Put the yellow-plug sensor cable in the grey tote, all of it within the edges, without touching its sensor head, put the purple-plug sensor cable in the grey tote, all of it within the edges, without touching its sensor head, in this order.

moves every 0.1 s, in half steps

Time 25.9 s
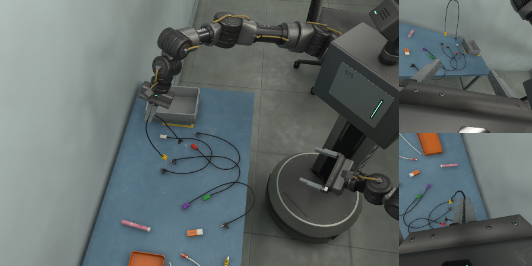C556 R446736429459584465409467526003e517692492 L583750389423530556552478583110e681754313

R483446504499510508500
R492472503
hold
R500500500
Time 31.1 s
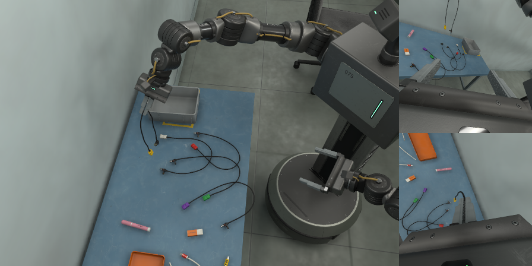C556 R444728430455583467412464530003e519688490 L583751389423530556552478583110e681754313

hold
hold
hold
hold
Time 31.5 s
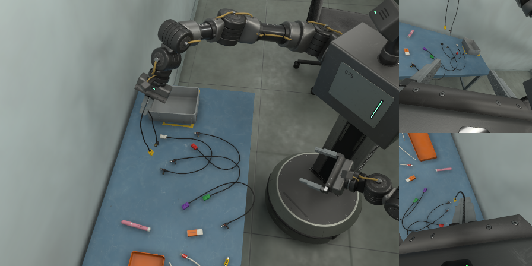C556 R444728430455583467412464530003e519688490 L583751389423530556552478583110e681754313

hold
hold
hold
hold
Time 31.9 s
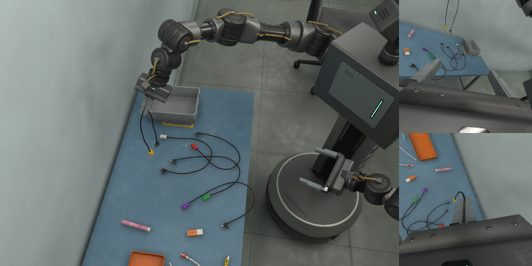C556 R444728430455583467412464530003e519688490 L583751389423530556552478583110e681754313

hold
hold
hold
R498500522502500500500
R497500544502498498500
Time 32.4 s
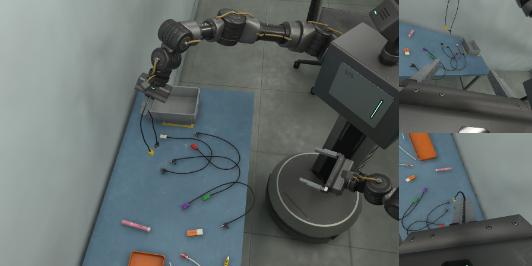C556 R444728431455583467412464530003e519688491 L583751389423530556552478583110e681754313

R496500572502496498500e493490568
R497500588504496498500e499480582
R495502600504496498500e503476589
R497502600504496496500e509476583
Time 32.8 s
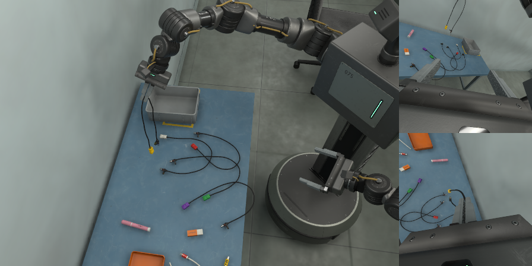C556 R443729447456584468411464527003e518685506 L583751389423530556552478583110e681754313

R495502600504498496500e510482575
R496502598504498496500e509492565
R495502600504496496500e509498563
R495500600504496498500e512494560
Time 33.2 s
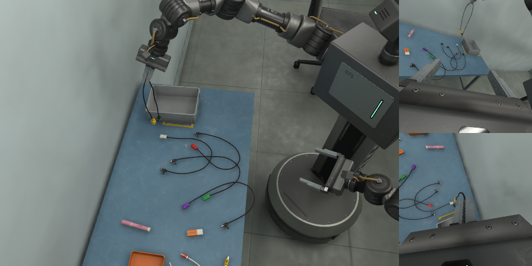C556 R442729468459586470409465524003e520683521 L583751389423530556552478583110e681754313

R495500600504496498500e512494554
R497502600504496496500e513498548
R495502600504496496500
R494502598506498499500
